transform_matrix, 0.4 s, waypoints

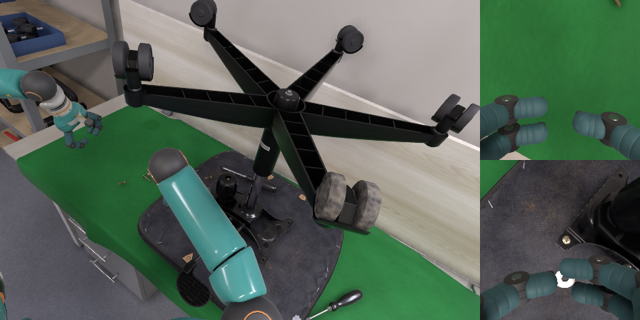R 543 -166 150, 37 5 -93, 65 -73 22, 6, tips 0 -11 129, 12 8 130, -12 16 131. L 551 254 124, 36 1 -93, -92 -16 -36, 19, tips 0 19 129, 12 -18 131, -12 -17 130. Camera 204 -435 747, 65 30 -69, 54 -83 15
right matrix: 0.666 0.649 0.368 0.543 0.682 -0.729 0.052 -0.166 0.302 0.217 -0.928 0.150; gripper: 0.006; thumb: 0.000 -0.011 0.129; index: 0.012 0.008 0.130; middle: -0.012 0.016 0.131
left matrix: 0.152 -0.919 0.363 0.551 -0.987 -0.160 0.009 0.254 0.050 -0.359 -0.932 0.124; gripper: 0.019; thumb: 0.000 0.019 0.129; index: 0.012 -0.018 0.131; middle: -0.012 -0.017 0.130

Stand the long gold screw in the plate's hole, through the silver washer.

right matrix: 0.863 0.396 0.313 0.546 0.426 -0.904 -0.032 -0.301 0.270 0.161 -0.949 0.155; gripper: 0.002; thumb: 0.000 -0.009 0.128; index: 0.012 0.007 0.130; middle: -0.012 0.014 0.130
left matrix: -0.262 -0.931 0.253 0.580 -0.965 0.262 -0.034 0.154 -0.034 -0.253 -0.967 0.101
